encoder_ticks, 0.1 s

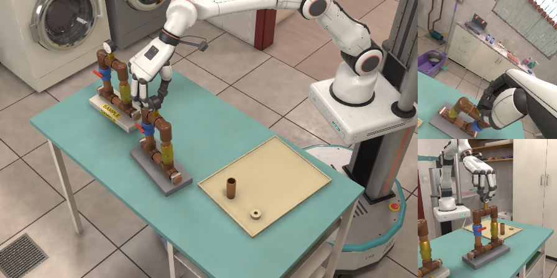R joints 3 36 54 -1 64 -43, 837 27 315, 2 1 -100, 95 30 2, 19, tips 21 47 176, 34 88 178, 9 87 178, -15 61 80, -31 59 72. Torso joints 482. Base. Camera 1128 1226 1397, -26 -65 -71, -93 36 0
2086,2457,2665,2034,2773,1558,19,21,47,176,34,88,178,9,87,178,-15,61,80,-31,59,72,482,0,0,2048

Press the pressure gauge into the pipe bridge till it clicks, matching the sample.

2086,2462,2636,2020,2802,1556,26,21,41,176,34,93,178,9,93,178,-15,60,82,-30,58,74,482,0,0,2048
